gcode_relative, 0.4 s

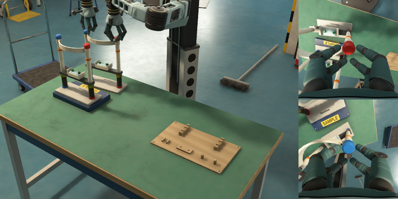R 457 -80 1054, 0 0 -100, 10 -99 0, 33, tips 18 -25 130, 19 25 131, -19 11 128, -19 -9 127. L 380 99 1054, 0 0 -100, -63 77 0, 34, tips 19 26 131, 19 -25 131, -19 -10 127, -19 12 128. Base. Camera 1074 1761 1787, -40 -75 -52, -88 47 0

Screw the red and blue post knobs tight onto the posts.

T1 G91 G1 X8.3 Y-11.8 Z1.0 A0.1 B0.0 C45.2 S33.3
T1 M100 (thumb) -0.1 0.3 1.1
T1 M100 (middle) 0.0 12.3 3.4
T1 M100 (ring) 0.0 -13.3 3.3
T2 G91 G1 X-12.7 Y4.8 Z0.5 A-0.4 B-0.3 C44.0 S33.1
T2 M100 (thumb) 0.0 -1.5 0.0
T2 M100 (middle) 0.0 -13.5 3.5
T2 M100 (ring) 0.0 10.8 3.3
